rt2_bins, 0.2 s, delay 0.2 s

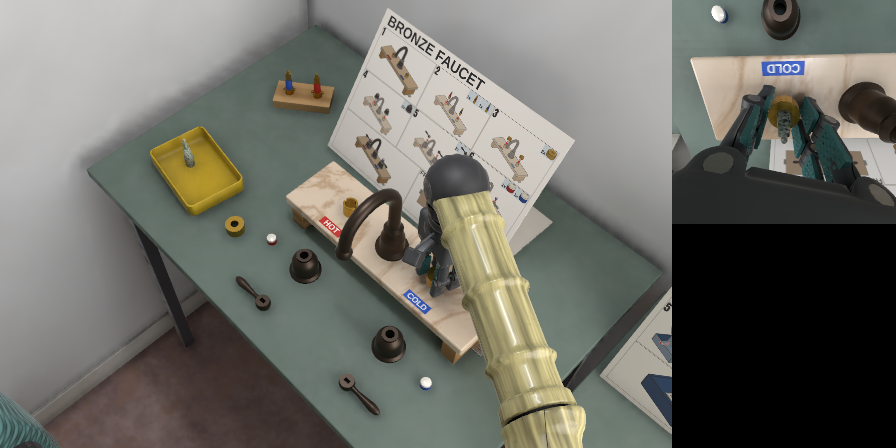R 606 -532 112, 0 0 -100, 74 67 0, 33. Camera -13 -563 1129, 54 18 -82, 29 -96 -1

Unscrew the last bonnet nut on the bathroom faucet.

0 128 128 128 128 128 128 151
